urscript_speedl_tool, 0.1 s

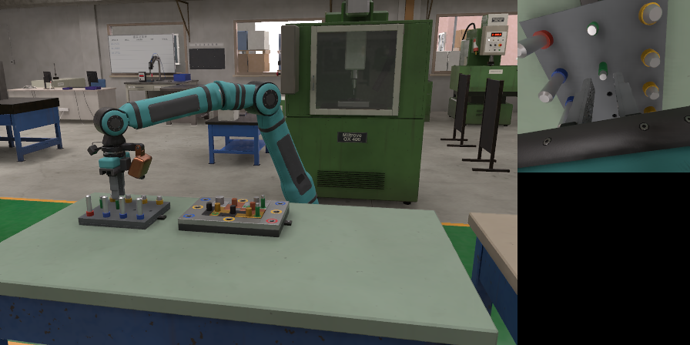R -440 406 1304, 1 100 0, 18 0 98, 26. Camera 1331, 0 26 97, 100 1 0

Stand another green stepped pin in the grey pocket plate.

speedl(in_tool([0.001, 0.001, 0.063, 0.00, 0.00, 0.00]), a=5)
rq_move(194)
